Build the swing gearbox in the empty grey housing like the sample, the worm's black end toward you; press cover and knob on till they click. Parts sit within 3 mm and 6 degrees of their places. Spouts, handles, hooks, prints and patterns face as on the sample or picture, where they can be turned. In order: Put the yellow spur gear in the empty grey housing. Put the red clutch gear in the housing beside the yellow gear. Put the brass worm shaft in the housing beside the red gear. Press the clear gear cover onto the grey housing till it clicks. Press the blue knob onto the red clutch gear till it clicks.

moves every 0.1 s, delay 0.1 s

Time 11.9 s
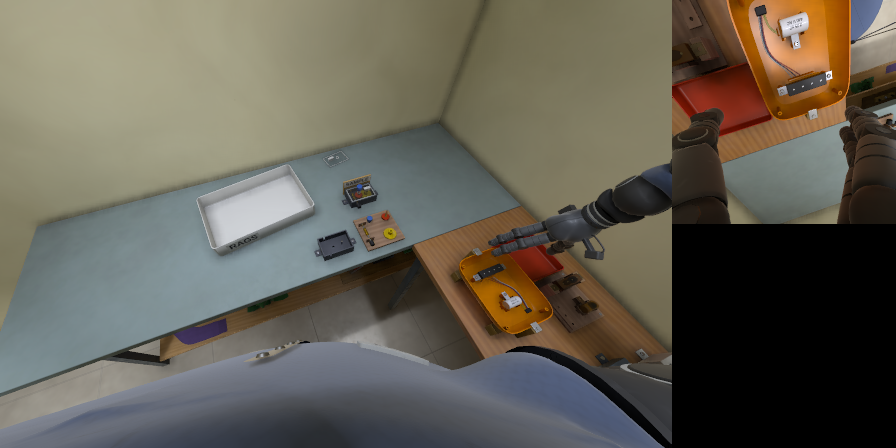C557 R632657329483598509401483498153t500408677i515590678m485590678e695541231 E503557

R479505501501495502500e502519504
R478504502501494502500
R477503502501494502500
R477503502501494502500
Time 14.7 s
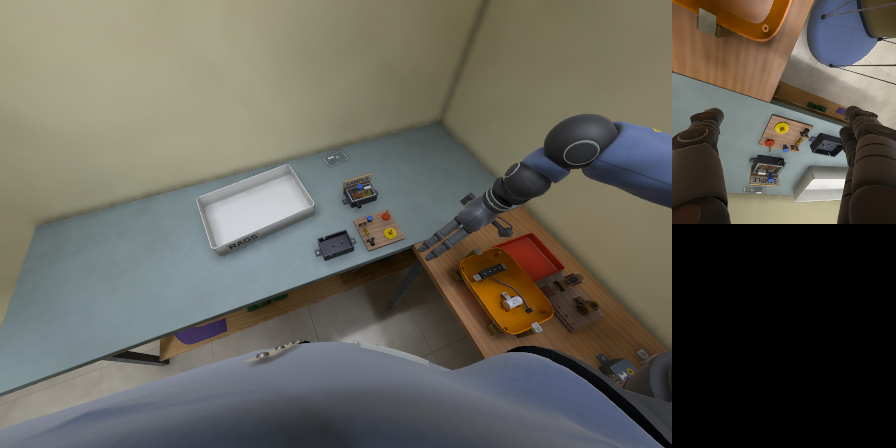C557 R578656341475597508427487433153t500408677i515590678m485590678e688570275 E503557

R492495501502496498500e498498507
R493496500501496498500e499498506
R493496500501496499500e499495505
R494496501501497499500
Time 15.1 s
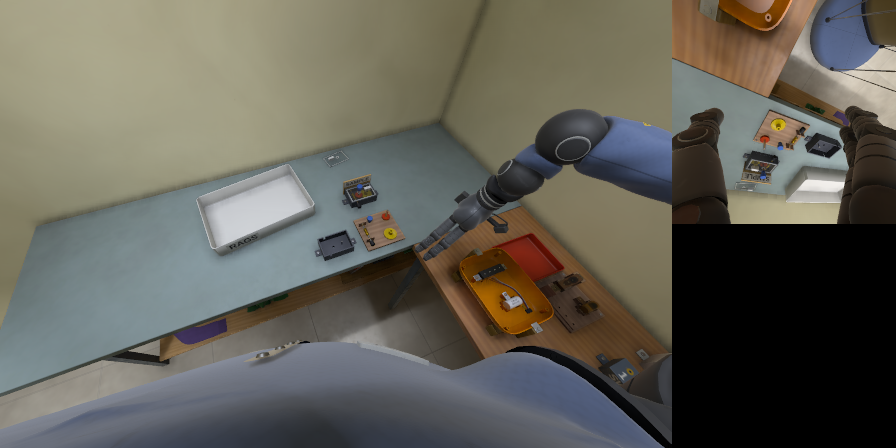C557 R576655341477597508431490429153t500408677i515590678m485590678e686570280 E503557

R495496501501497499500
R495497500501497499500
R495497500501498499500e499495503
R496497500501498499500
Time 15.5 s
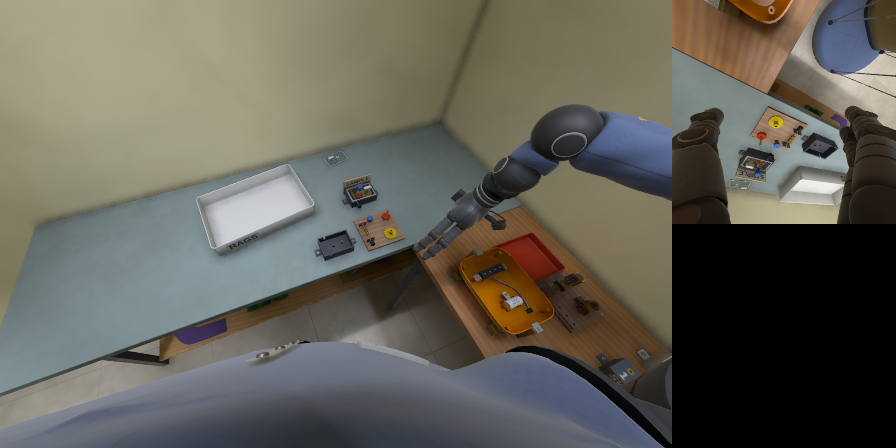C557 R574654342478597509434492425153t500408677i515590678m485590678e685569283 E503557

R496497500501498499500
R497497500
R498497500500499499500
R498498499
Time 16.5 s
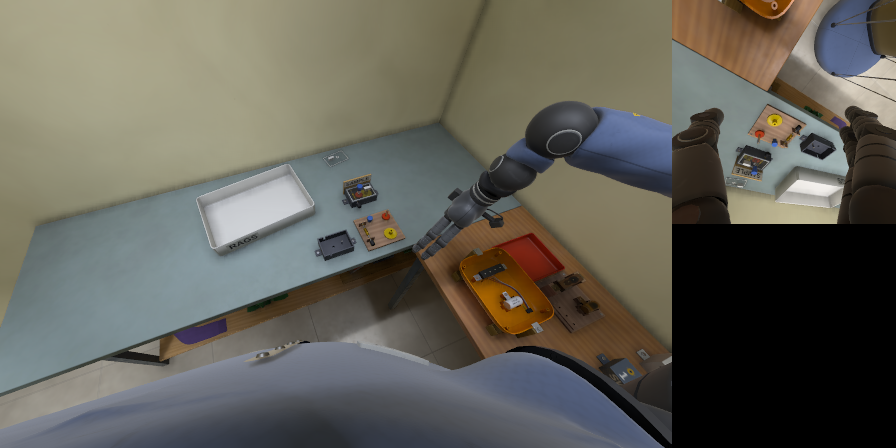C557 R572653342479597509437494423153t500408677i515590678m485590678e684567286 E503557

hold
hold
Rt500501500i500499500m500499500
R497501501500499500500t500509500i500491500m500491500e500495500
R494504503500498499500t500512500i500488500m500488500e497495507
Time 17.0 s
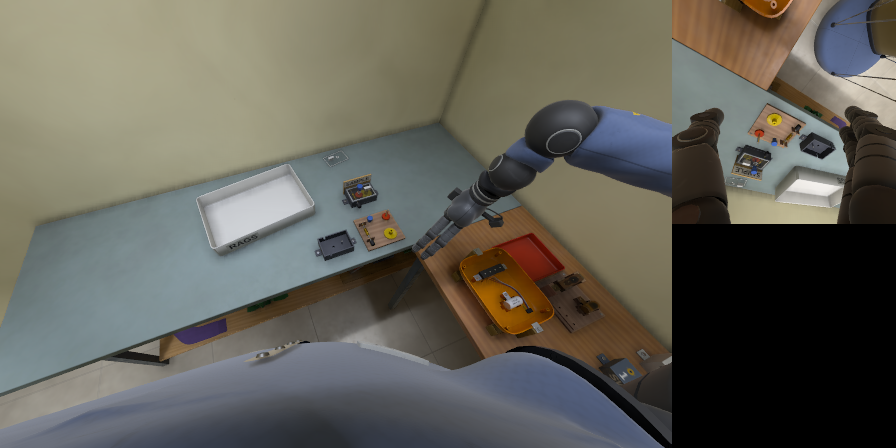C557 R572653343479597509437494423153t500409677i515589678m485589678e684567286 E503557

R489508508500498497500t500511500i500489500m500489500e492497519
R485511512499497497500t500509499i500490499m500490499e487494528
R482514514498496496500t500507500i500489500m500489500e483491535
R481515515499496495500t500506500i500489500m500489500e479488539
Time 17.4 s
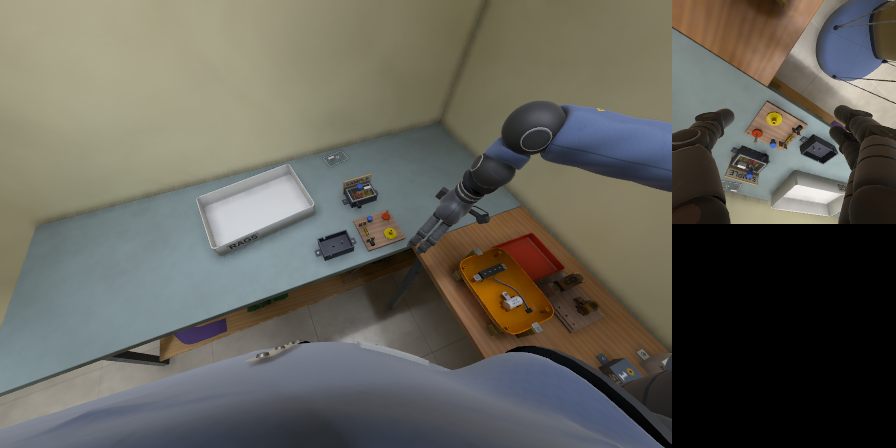C557 R567658347482598507440495420128t500424677i515574678m485574678e680565296 E503557

R481516516499496495500t500506500i500489500m500489500e478484539
R481516516499496496500t500507500i500489500m500489500e475482538
R481516516499496496500t500507500i500489500m500489500e473485537
R481516516499496495500t500508500i500489500m500489500e472492536
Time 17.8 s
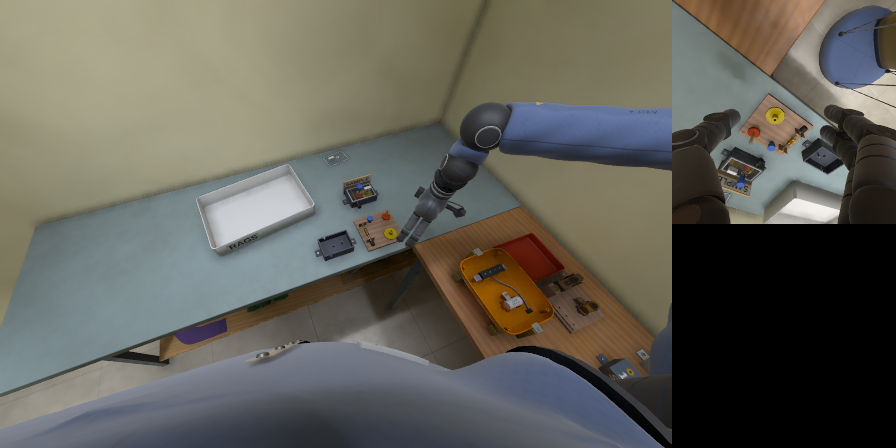C557 R559666355489599504445497417107t500431677i515560678m485560678e669559315 E503557

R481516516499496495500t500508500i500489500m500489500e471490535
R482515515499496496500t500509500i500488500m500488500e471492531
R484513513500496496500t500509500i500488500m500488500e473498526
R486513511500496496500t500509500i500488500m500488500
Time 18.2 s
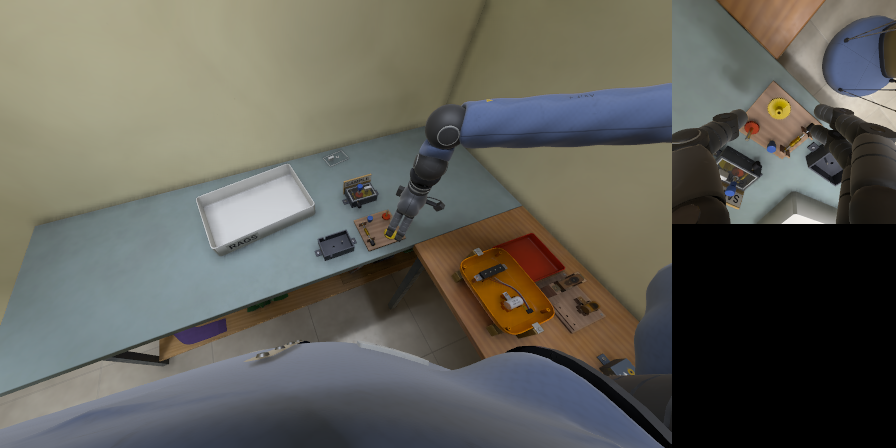C557 R552673362496600501450499413083t500441677i515547678m485547678e655553331 E503557

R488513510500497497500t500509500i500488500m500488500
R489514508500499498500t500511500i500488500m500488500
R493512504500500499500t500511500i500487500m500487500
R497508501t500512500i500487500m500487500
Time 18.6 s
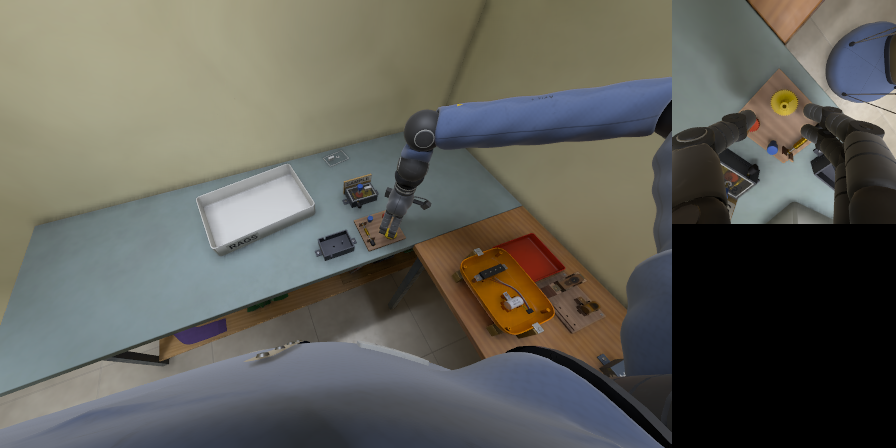C557 R547680366500600500453500412057t500453677i515533678m485533678e645556340 E503557

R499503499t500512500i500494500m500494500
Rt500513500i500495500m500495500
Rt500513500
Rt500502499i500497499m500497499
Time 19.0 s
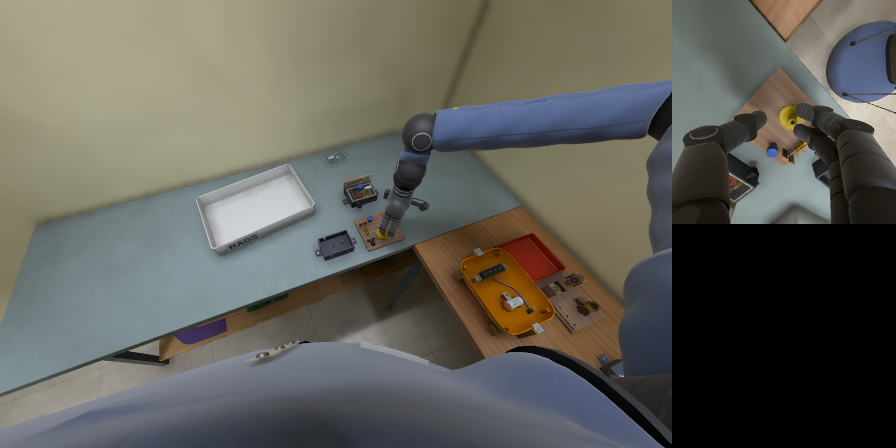C557 R547681366500600500453500412033t500468677i515523678m485523678e644558340 E503557

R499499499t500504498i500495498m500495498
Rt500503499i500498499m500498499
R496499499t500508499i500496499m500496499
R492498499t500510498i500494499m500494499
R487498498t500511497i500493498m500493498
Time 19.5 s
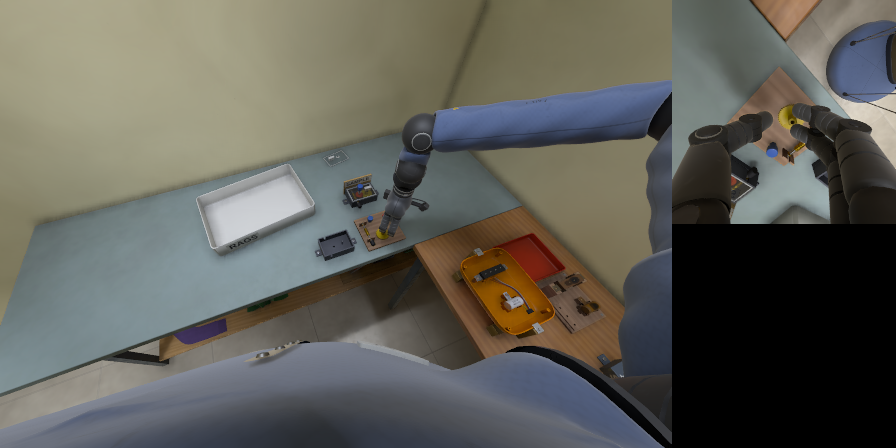C557 R547681366500600500453500412022t500475676i515519677m485519677e644558341 E503557

R484500498t500499501i500504501m500504501
R486504498
R490508499
R495512499i500503501m500503501
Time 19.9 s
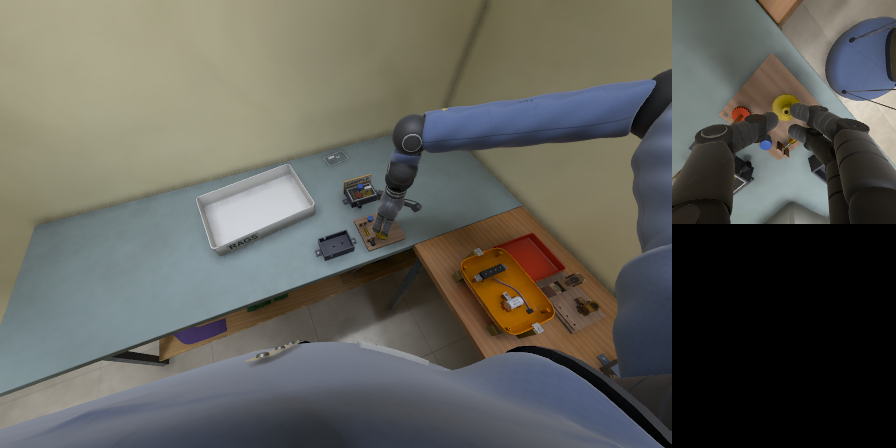C557 R541682366500600500453500412017t500480675i515519677m485519677e640559344 E503557

R498514499e499508500
R499511499
R499506499
R499503498
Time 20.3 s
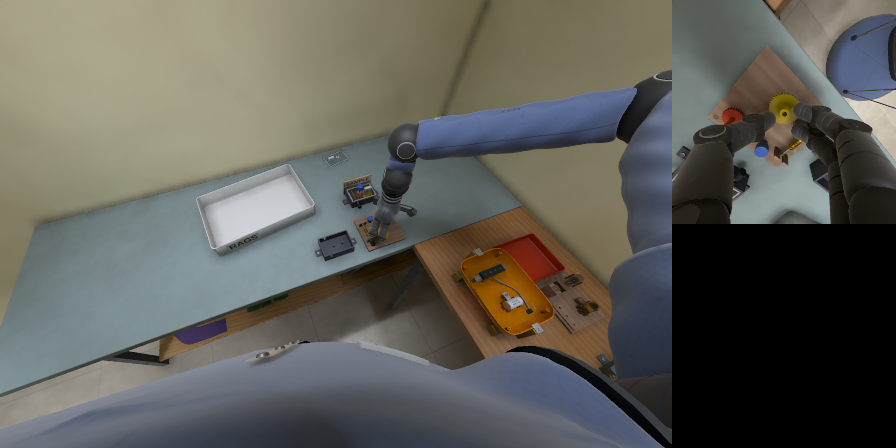C557 R540688366500600500453500412021t500478676i515521678m485521678e638563345 E503557

hold
Rm500504501
hold
Rt500503500i500496500m500499501
R500499498t500504500i500495500m500498501
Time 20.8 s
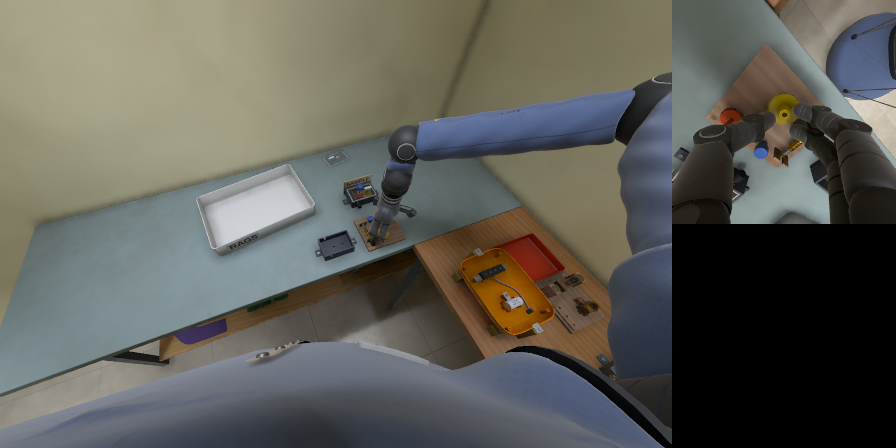C557 R540689366499600500453500412020t500478676i515521678m485519677e638563345 E503557

R500497498i500495500m500498501
R499497499t500504501i500495500m500497501
Rt500504500i500495500m500496500
Rt500504500i500495500m500495500
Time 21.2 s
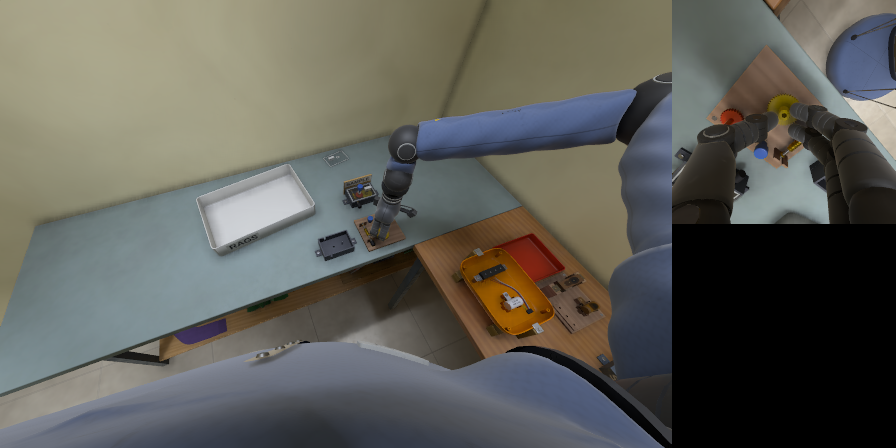C557 R540689366500600500453500412012t500482676i515516678m485516678e638563345 E503557

Rt500501500i500499500m500495500
Rm500495500
Rm500495500
Rt500502499i500497499m500499499
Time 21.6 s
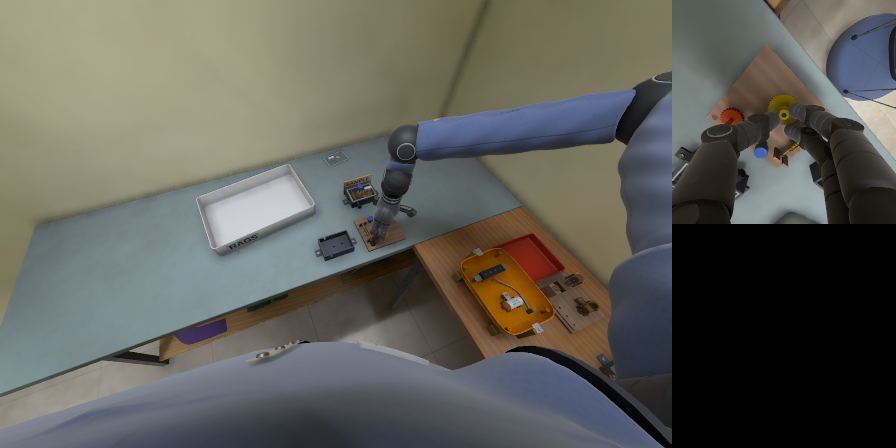C557 R540689366500600500453500412007t500483677i515515679m485511678e638563345 E503557

Rt500505498i500494498m500499499
Rt500508497i500492497m500497498
Rt500508497
R499498499
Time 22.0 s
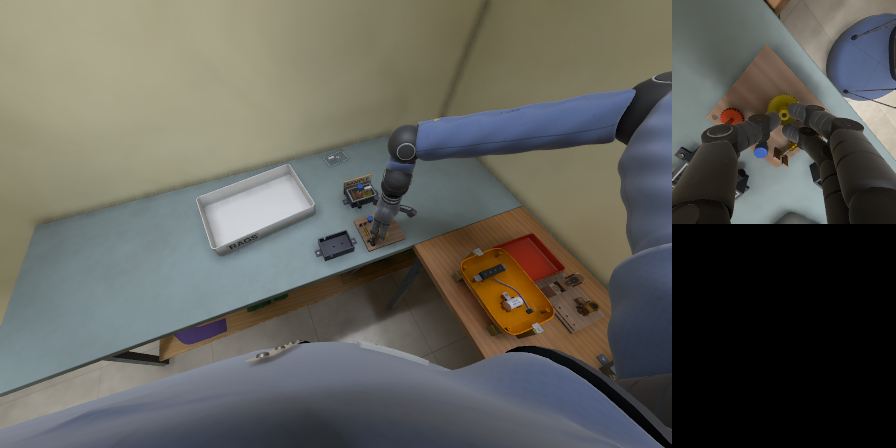C557 R540689366500600500453500412004t500485676i515514678m485508677e638563345 E503557

R499495499i500492497
R499491499
R497485498
R494481497
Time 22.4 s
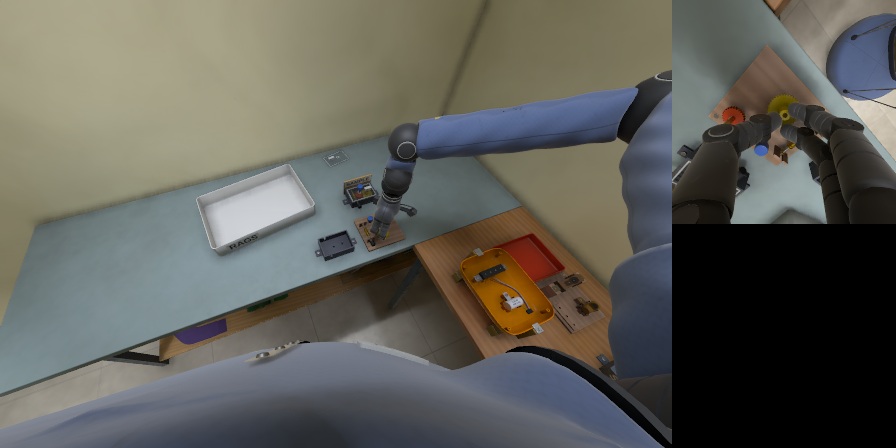C557 R540687366500600500453500412001t500486676i515514678m485506676e638562345 E503557

R486481495499501500500e492484507
R476483493499502500500e480476515
R466489491500502500500e469482520
R459494489500503500500
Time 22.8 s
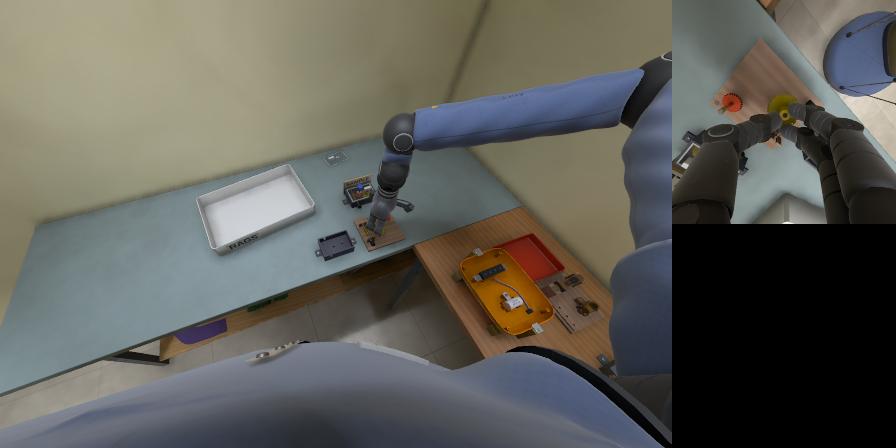C557 R534679364499600500452500412001t500486676i515514678m485506676e633555349 E503557

R455497487499504500500
R454498487499503500500
R460500488500503500500e466507516
R467501490500503500500e472506512
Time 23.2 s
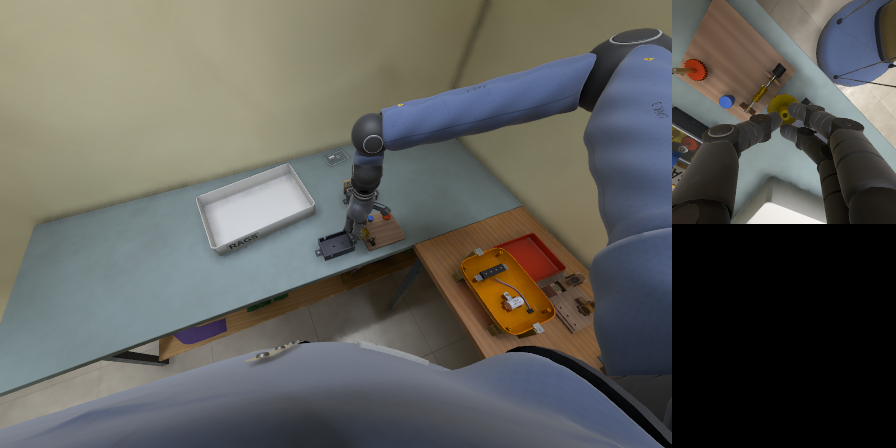C557 R515677359499600499447499415001t500486676i515514678m485506676e616554358 E503557

R474503493e478505509
R480505494
R489506496
R496505499
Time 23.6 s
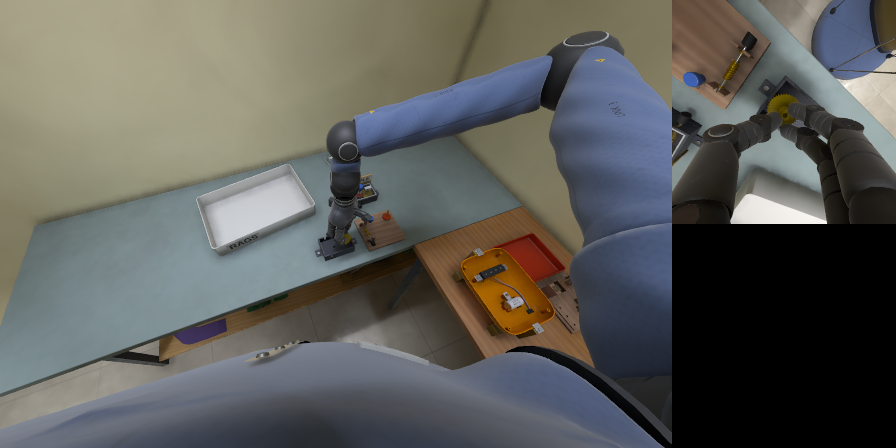C557 R504680356500600499445499416001t500486676i515514678m485506676e604556364 E503557

R499504499
hold
hold
hold
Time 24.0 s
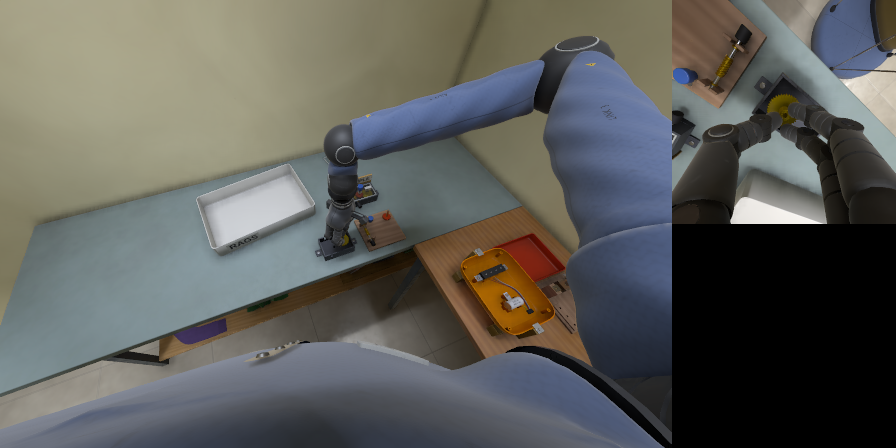C557 R503682356499600499445499416001t500486676i515514678m485506676e603558364 E503557

R500499499499501500500
R501501500497501500500
R501503501496500500500
R500503501497500500500
R500502500
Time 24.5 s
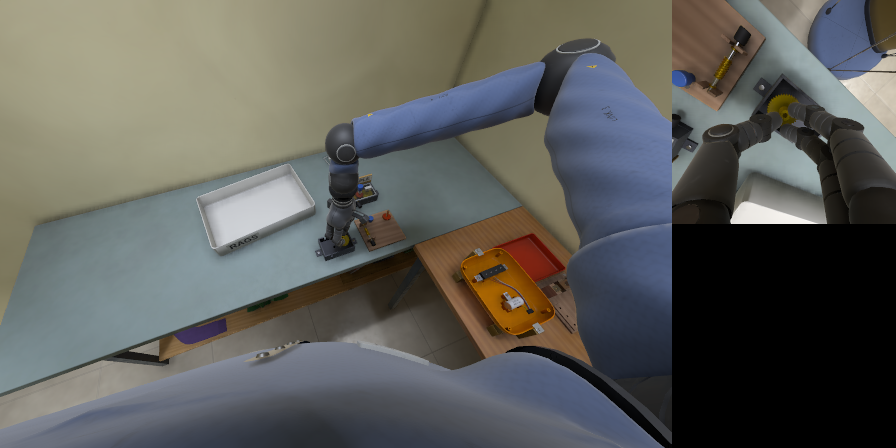C557 R503683356499600496445496417001t500486676i515514678m485506676e604559363 E503557

R500502500
R499502499
R499502499
R499502499
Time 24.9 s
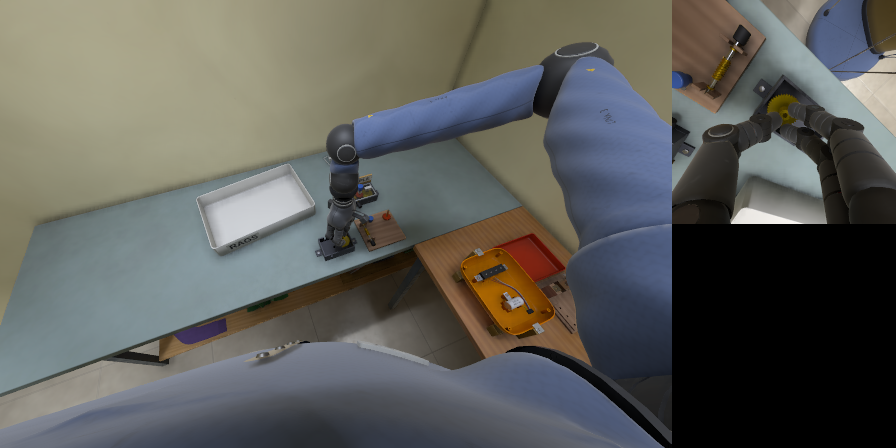C557 R504684356499600494445495417001t500486676i515514678m485506676e604560363 E503557

R499502499
R499503499
R499504499
R499504499
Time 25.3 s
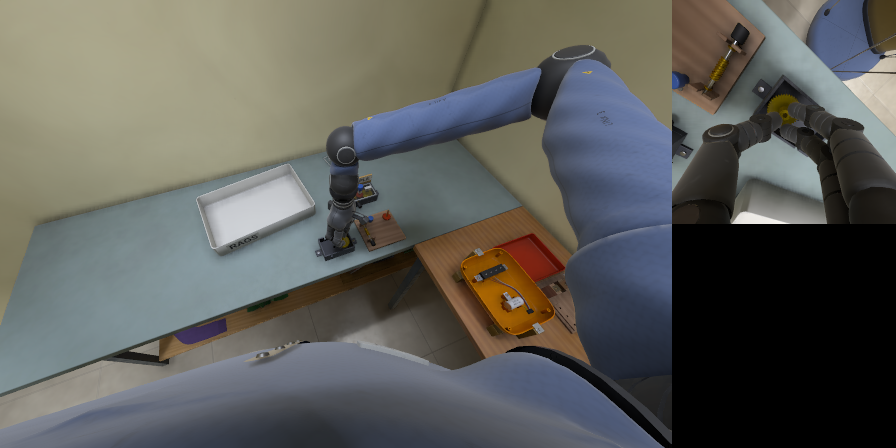C557 R504686356499600495445495417001t500486676i515514678m485506676e604562363 E503557

R499504499
R499504499
R499504499
R499502499
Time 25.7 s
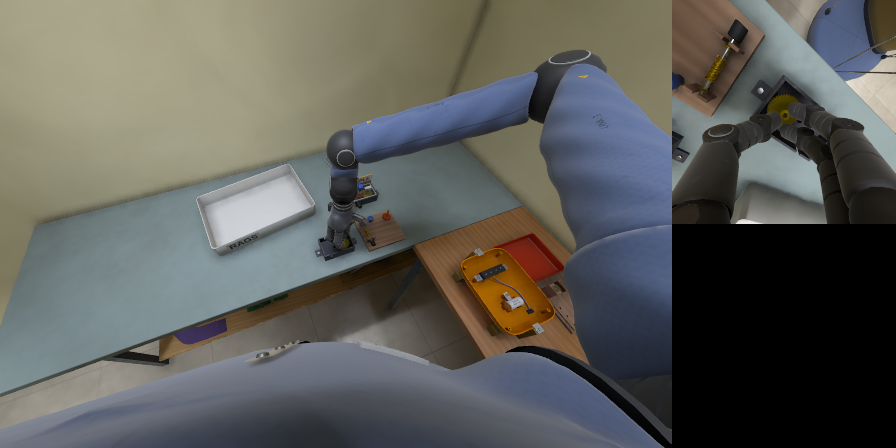C557 R504688356499600494445495417001t500486676i515514678m485506676e604563363 E503557

R499500499t500505499i500491497
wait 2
R499499499t500502499i500495498
R499498499t500500499i500499500
R499497499t500498500i500502500m500502500
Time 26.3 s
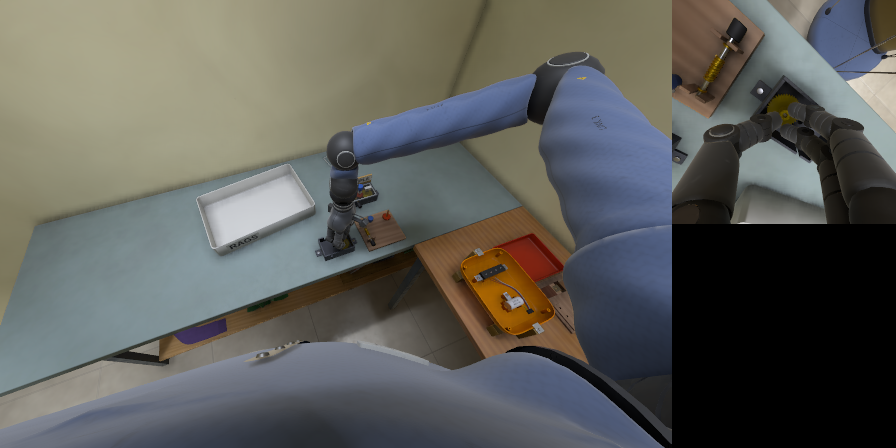C557 R504689356499600495445495417001t500486676i515514678m485506676e604564363 E503557

R499497499t500497500i500503500m500503500
R499497499t500497499i500503499m500505500
hold
R499498499t500499500i500501500m500506501
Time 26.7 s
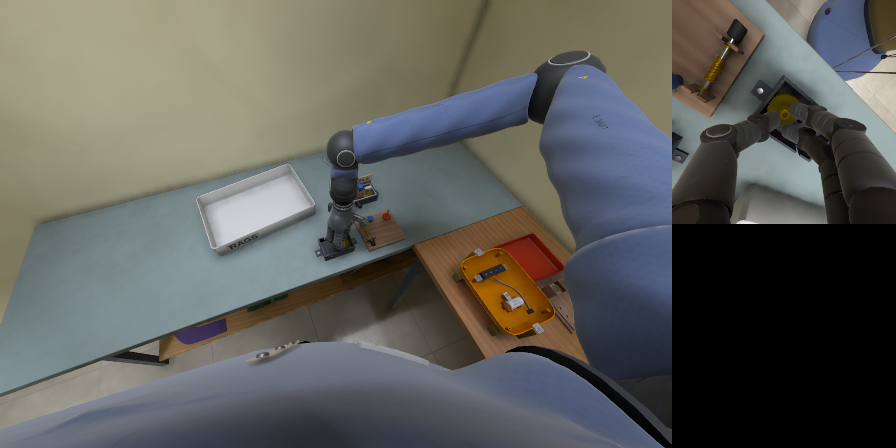C557 R504688356499600495445495417007t500483676i515517678m485508676e604563363 E503557

Rm500506501
Rt500499501m500506502
hold
R499498499
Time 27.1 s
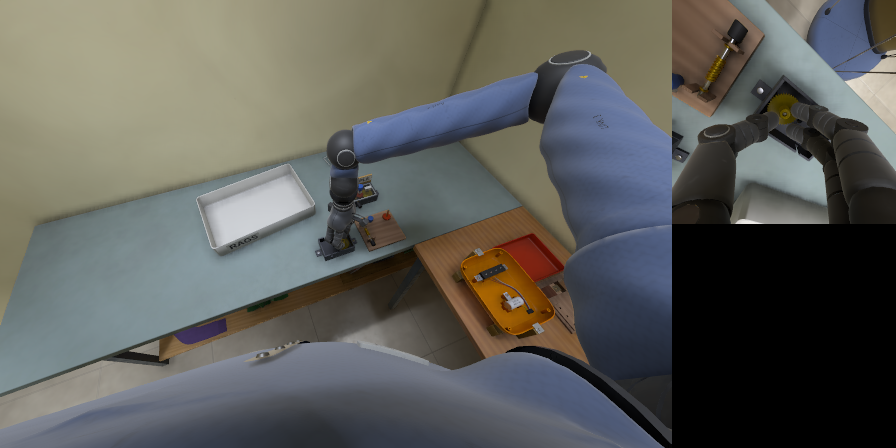C557 R504688356499600495445495417013t500482676i515518678m485515677e604563363 E503557

R499495499
R499492499m500501500
R499488499
R500484499
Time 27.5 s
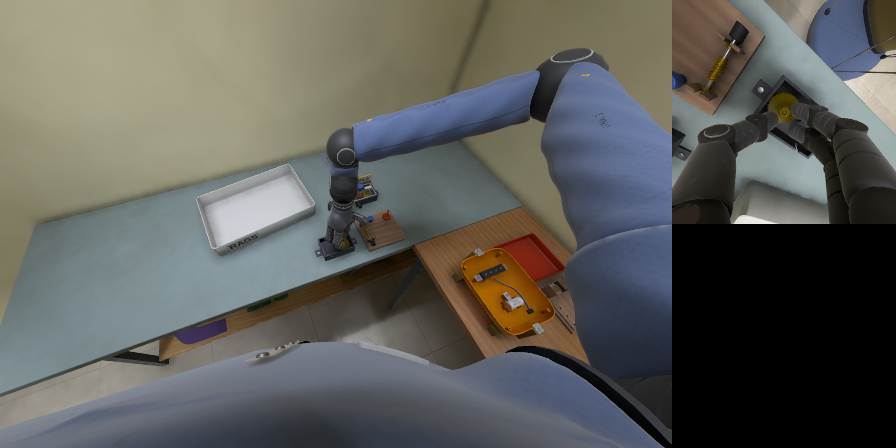C557 R504686356499600495445495417014t500481676i515518678m485517678e604562363 E503557

R502480501e502481500
R505477503e503470501
R511478507499498499500
R518481512499496500500e515473493
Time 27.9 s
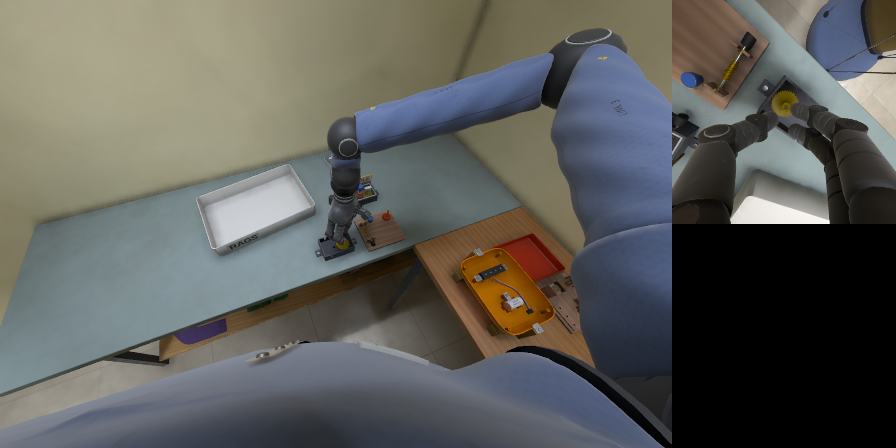C557 R505678357499600495445495417014t500481676i515518678m485517678e605553363 E503557

R527487518499494500500e524478490
R535493522499493499500e528486488
R538497525499493500500
R539500525499492500500
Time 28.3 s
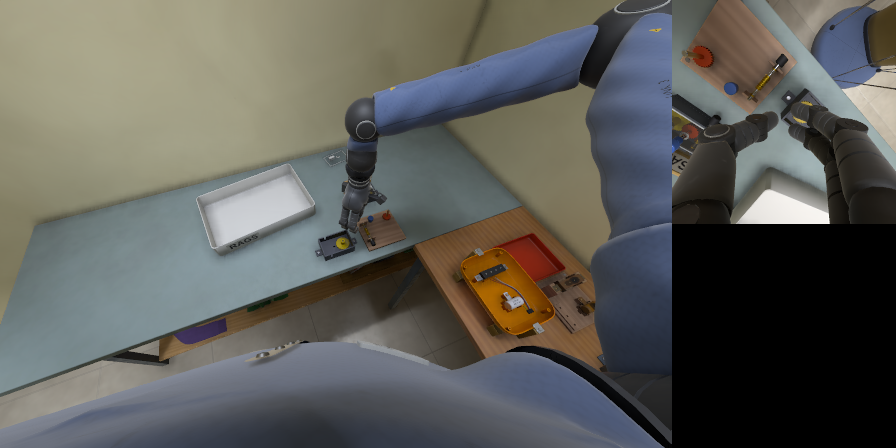C557 R517672365500600493452494413014t500481676i515518678m485517678e615544359 E503557

R539499526500492499500
R537499525500493499500
R532500521499494499500e518493490
R527501517500494499500
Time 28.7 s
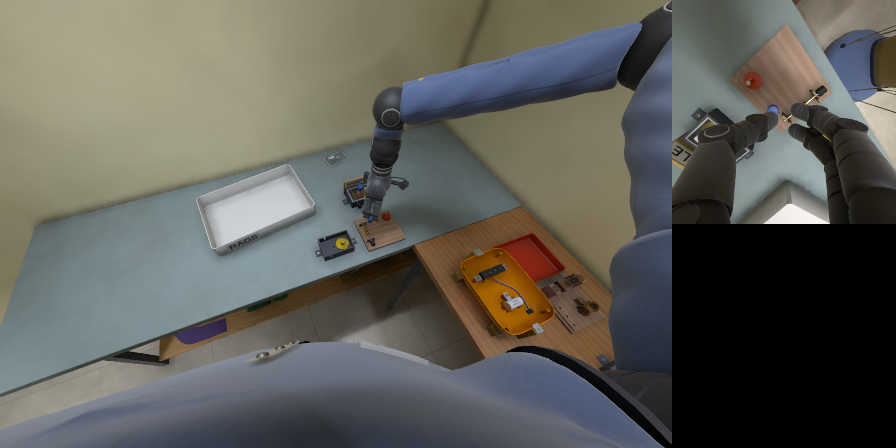C557 R534673376501600492462493408014t500481676i515518678m485517678e626542353 E503557

R520502514500496499500
R515504510500498499500
R508506505
R502506501
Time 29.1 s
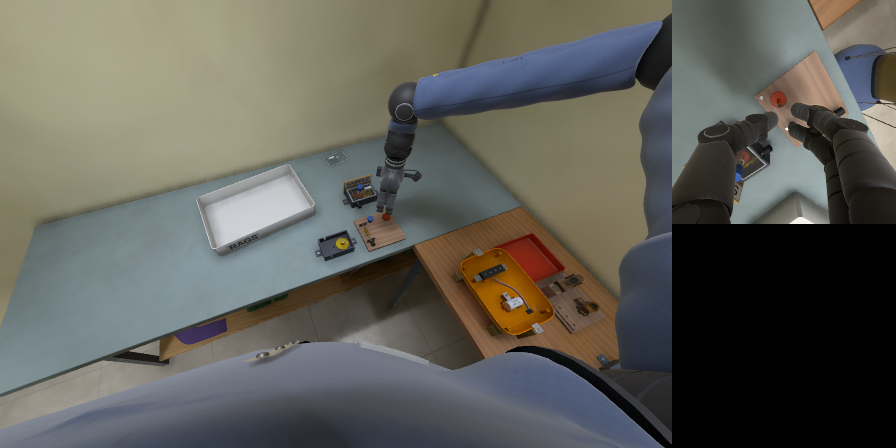C557 R545675383502600491468492406014t500481676i515518678m485517678e630541350 E503557

R499503499
hold
hold
hold
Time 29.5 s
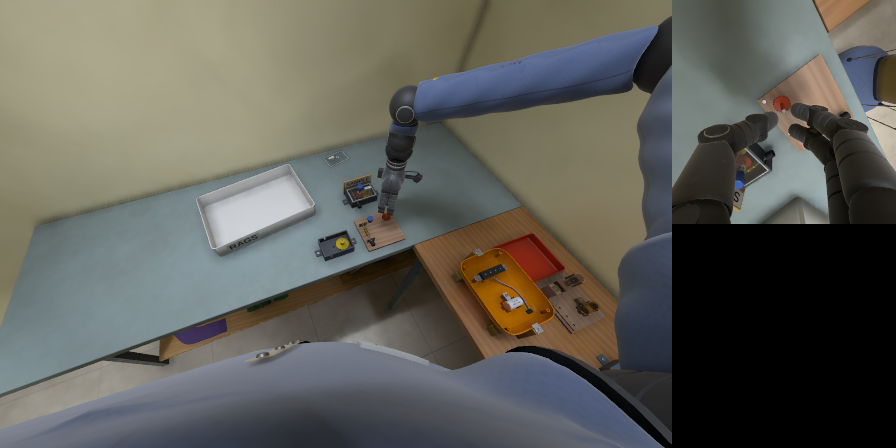C557 R545677383503600491468492405014t500481676i515518678m485517678e630542350 E503557

R499502499
R498506498
R498511498
R499513499500500501500
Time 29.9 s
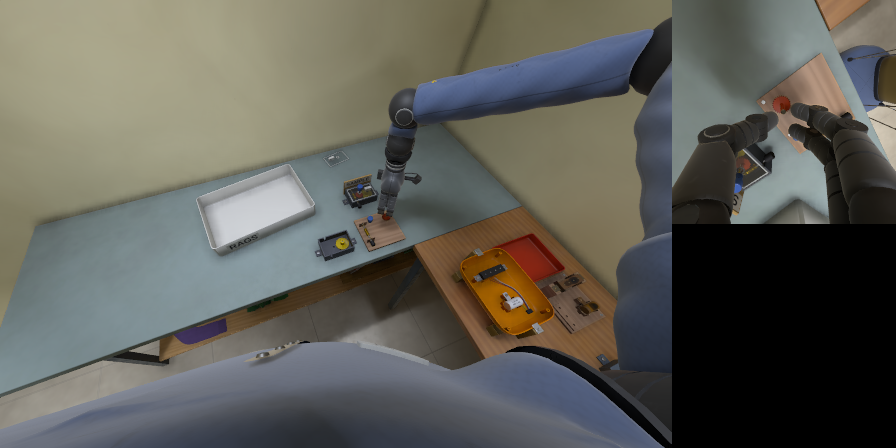C557 R545679383503600491468492405014t500481676i515518678m485517678e630543351 E503557

R499511499
R499506499501500500500
R499502499
R499500499
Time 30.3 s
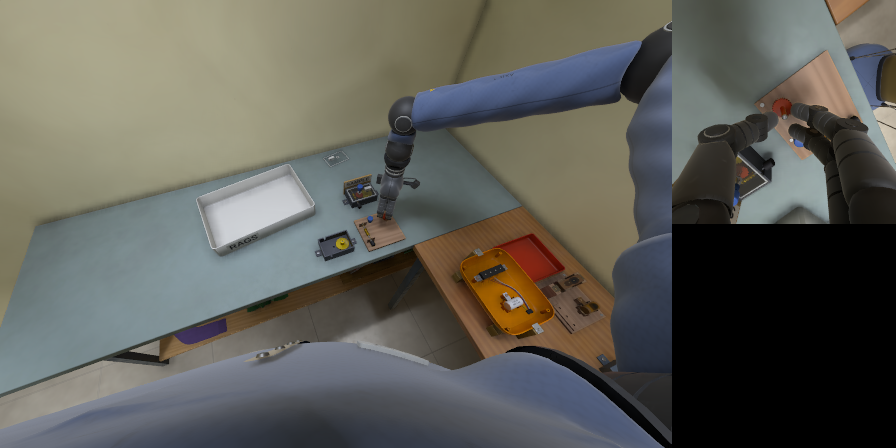C557 R545683383502600491468492405014t500481676i515518678m485517678e630547351 E503557

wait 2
R499498499t500504500i500495500m500496500
R499497499t500505500i500494500m500495500
Rt500505500i500494500
Rt500505500i500494500m500495500
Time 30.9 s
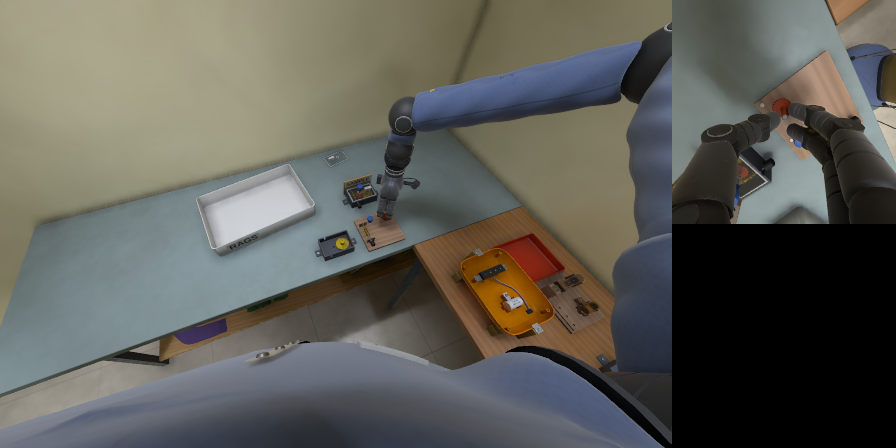C557 R545683383502600491468492405007t500485676i515514679m485514678e630547351 E503557

Rt500505500i500494500m500495500
Rt500505500m500495500
Rt500501499i500497498m500499499
Rt500504497i500495497m500498498
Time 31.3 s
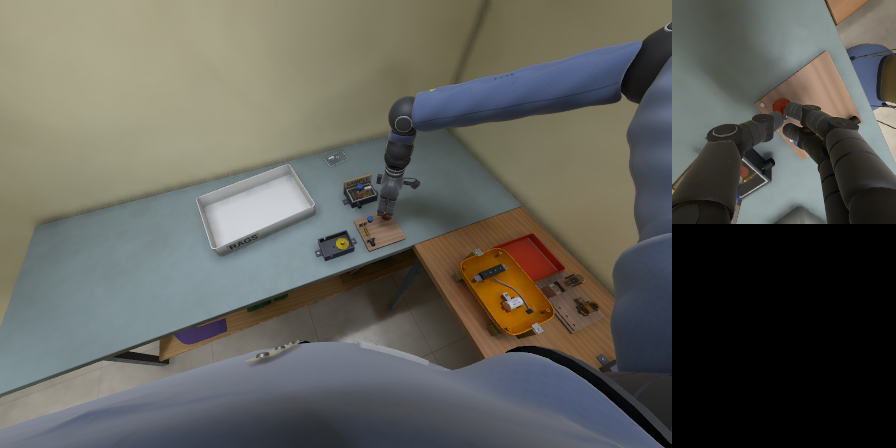C557 R545683383502600491468492405000t500489677i515510679m485509678e630547351 E503557

Rt500508496i500492496m500496498
Rt500509496m500495498
Ri500492497
Ri500491496
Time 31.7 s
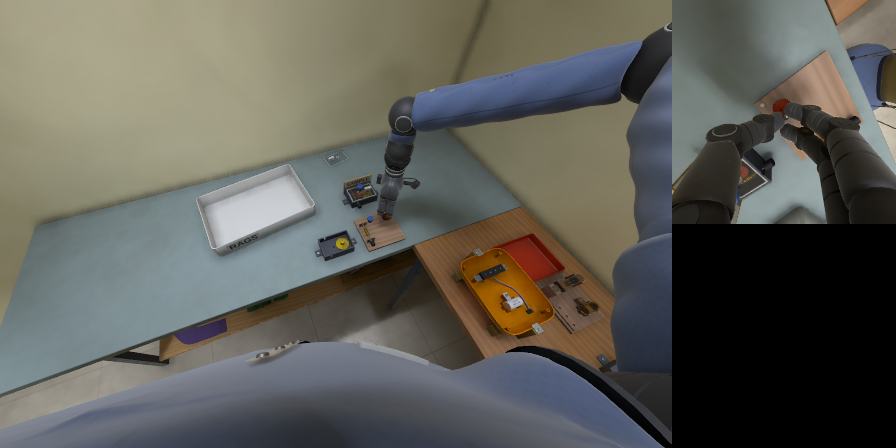C557 R545683383502600491468492405000t500490676i515510678m485505676e630547351 E503557

R499498499
R499494499
R499490499
R498484498
R496480497500499500500e500488499
